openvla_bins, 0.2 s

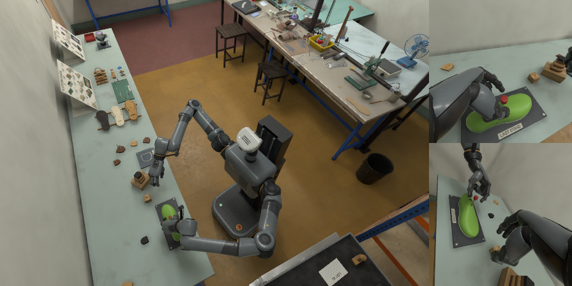R -318 214 1324, -7 71 70, -33 65 -69, 42, tips 16 18 124, 26 76 125, 6 76 125, -13 40 67. L -240 408 1239, -11 -1 99, 92 -39 9, 21, tips 16 -20 124, 26 -72 125, 6 -44 75, -13 -40 67. Base. Camera 2168, 0 -59 -81

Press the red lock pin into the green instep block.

128 128 128 128 128 128 111 128 128 128 128 128 128 128 128 128 128 128 128 129 125 118 126 129 127 56 128 128 128 128 128 128 128 128 128 128 128 128 128 128 128
